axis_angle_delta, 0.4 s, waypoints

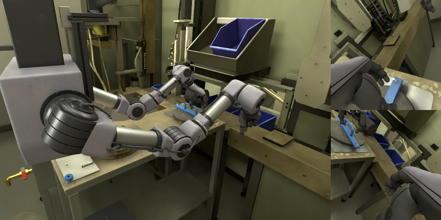R 708 -135 121, 1 0 -100, 78 62 1, 47, tips 15 16 124, 23 77 125, 5 78 125, -11 40 66, -27 37 59. L 705 198 110, 0 0 -100, -91 42 0, 47, tips 15 -16 124, 23 -78 126, 5 -78 125, -11 -40 66, -27 -38 60. Base. Camera 29 -700 578, 43 81 -41, 89 -46 2

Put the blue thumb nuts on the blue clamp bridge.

right position: -1.7 5.0 -1.7; rotation: 0.00 0.01 1.00 14.7; thumb: 0.1 0.1 0.0; index: 0.0 0.0 0.0; middle: 0.0 0.0 0.0; ring: 0.0 0.0 0.0; little: 0.0 0.0 0.0
left position: -1.6 -7.0 -0.7; rotation: 0.00 -0.01 -1.00 27.1; gripper: 4.7; thumb: 0.0 0.0 0.0; index: 0.0 0.0 0.0; middle: 0.0 0.0 0.0; ring: 0.0 0.0 0.0; little: 0.0 0.0 0.0
base: 0.0 0.0 0.0
